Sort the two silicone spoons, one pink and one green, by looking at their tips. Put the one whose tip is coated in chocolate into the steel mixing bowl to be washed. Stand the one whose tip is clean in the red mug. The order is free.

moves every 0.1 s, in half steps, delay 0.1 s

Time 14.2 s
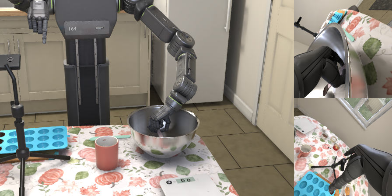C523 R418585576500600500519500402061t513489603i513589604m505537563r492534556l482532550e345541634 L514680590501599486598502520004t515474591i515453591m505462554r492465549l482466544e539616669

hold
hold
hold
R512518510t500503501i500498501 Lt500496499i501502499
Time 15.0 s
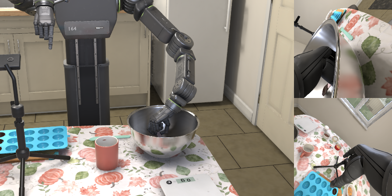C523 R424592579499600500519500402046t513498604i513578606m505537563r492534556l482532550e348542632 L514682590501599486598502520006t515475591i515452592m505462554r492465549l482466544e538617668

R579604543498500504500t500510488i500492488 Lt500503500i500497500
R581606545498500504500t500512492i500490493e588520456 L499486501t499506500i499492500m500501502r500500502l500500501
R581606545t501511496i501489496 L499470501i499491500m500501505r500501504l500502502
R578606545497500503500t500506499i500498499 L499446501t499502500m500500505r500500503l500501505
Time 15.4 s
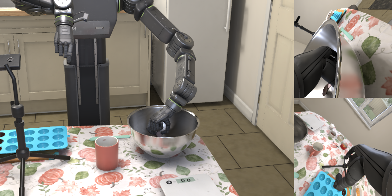C523 R437609586496600499519500402027t513512591i513566592m505537563r492534556l482532550e360545625 L514681589501599486598502520013t515480591i515446592m506463555r492465550l482466545e538617668

R578606545497500503500t501507498i501493498m500500498r500500499l501501499 L498424504i499496500m500500505r500500503l500501504e528466506
R577608543498500504500t500499500i500498500m500500499l501500500 L500400503m500500504r500500502
R578610542498500504500t500501500i500496501 L498384504
R577610540t500500501i500499501m500500501 L497376508r500500502l501500501
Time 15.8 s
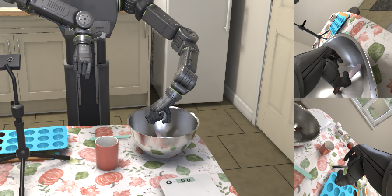C523 R451628593493600498518500402018t514518590i514560591m505537562r492534555l482533550e377551618 L514668590502599485598501520016t514480591i514441592m505463561r492465553l482467549e543612670

R575610539497500503500t500502499i500496499 L494378514m500500501
R574612538497498503500t501513496i502486494m500500498r500500498l500500498 L492390524r500500501
R574612535497498503500t500502499i500498499m500499500r500500501l500501500 L492404532r500501501
R573614530497500503500t500499501i499504502m500500501r500500501e592600513 L492424535
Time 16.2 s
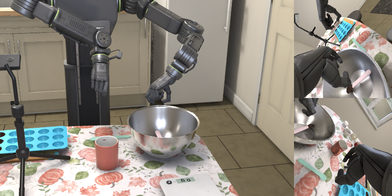C523 R464647599490600497519499402008t514524589i515552589m505537561r492534554l482533549e396564615 L514648592502599485598501520016t514480591i514441592m505463562r492465555l483467550e548604673

R569616526497500503500l500500501e574626518 L492440532e521472519
R565616519497500503500e554648526 L492464524
R555614511497500503500e539654535
R540608498e527640540
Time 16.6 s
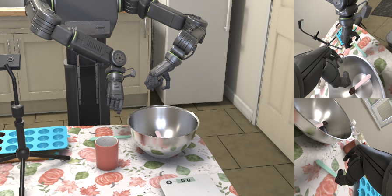C523 R476667603488599496519499402015t514520590i514559592m505537563r492534556l482533550e409583618 L513639597502599485598501520016t514481591i514441592m505463562r492466556l483467550e552599677

R523596487499500501500e517616542
R509576480499500501500e507592537
R501556480e502570531
R498534486e499544520
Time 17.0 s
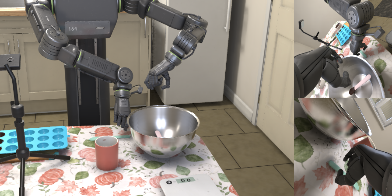C523 R481683601487599496519499402015t514520590i514559592m505537563r492534556l482533550e413604625 L513639597501599486598502520016t514481591i514441592m505463562r492466556l483467550e553599677

Re500524511
hold
R496500498
hold
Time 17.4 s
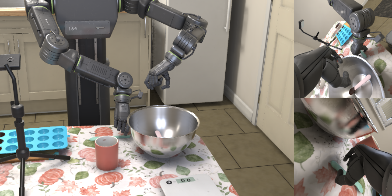C523 R481686600487599496519498402015t514520590i514559592m505537563r492534556l482533550e413610627 L513639597501599486598502520016t514481591i514441592m505463562r492466556l483467550e553599677

hold
hold
hold
R496498501
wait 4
